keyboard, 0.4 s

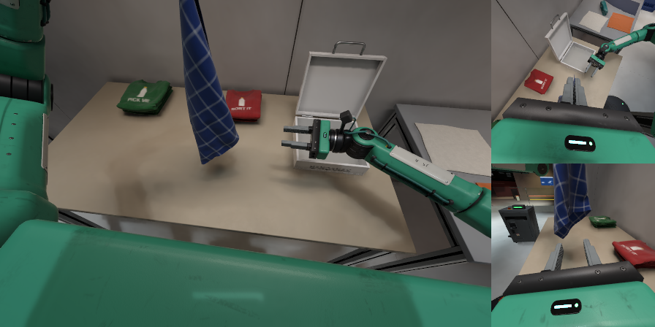R 125 436 405, -97 10 22, 20 -19 96, 41. L -87 71 442, 69 68 26, 22 14 -96, 2. Base. Head 8 55. Camera 1471, 0 82 57, 100 0 0

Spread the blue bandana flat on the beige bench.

R> a1 r2 w1 k1 j1 L> f1 w1 i4 e4 j2 z3
